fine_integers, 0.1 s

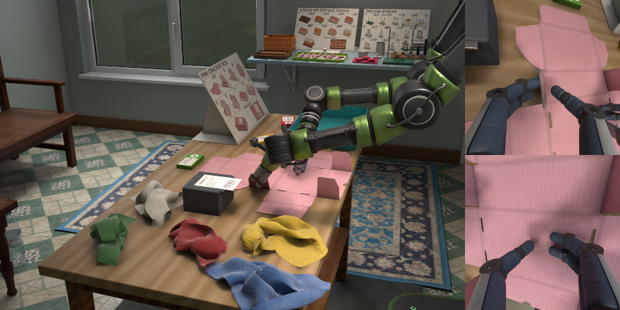R 551 -71 801, 17 23 -96, 1 -97 -23, 23, tips 0 -22 145, 12 20 146, -12 16 143. L 651 76 832, 46 -43 -78, -34 -89 29, 21, tips 0 22 145, 12 -11 144, -12 -21 147. Base. Camera 408 1474 1466, 21 -91 -37, -98 -22 -2
55091,-7103,80142,-29001,194,-2454,2258,0,-2164,14519,1151,1972,14607,-1152,1636,14349,65114,7623,83173,26233,-3493,7634,2073,0,2190,14524,1152,-1117,14382,-1151,-2071,14694,0,0,0

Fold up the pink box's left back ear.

55501,-7004,79765,-28852,102,-2887,4151,0,-2208,14489,1152,2173,14745,-1152,5129,15047,65120,7701,83057,26235,-3478,7573,2091,0,2203,14561,1152,-1185,14440,-1152,-2075,14672,-11,18,1
